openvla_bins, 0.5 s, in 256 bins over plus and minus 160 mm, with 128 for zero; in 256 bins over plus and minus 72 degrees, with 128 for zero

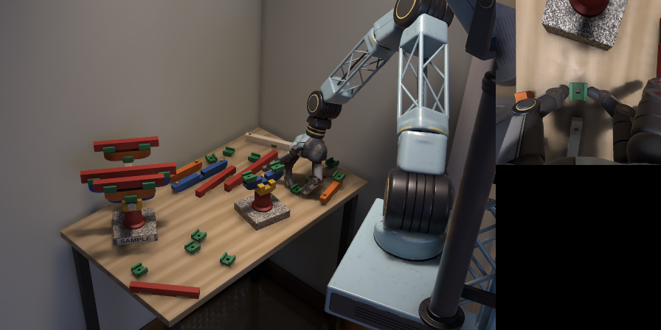R 161 67 2051, -26 90 33, -72 -41 55, 30, tips 0 -28 176, 30 121 160, 0 25 178, -30 125 157. Camera 1226, 1 -83 -56

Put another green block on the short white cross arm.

136 104 122 128 129 129 20 128 148 121 128 116 138 128 101 117 128 117 137
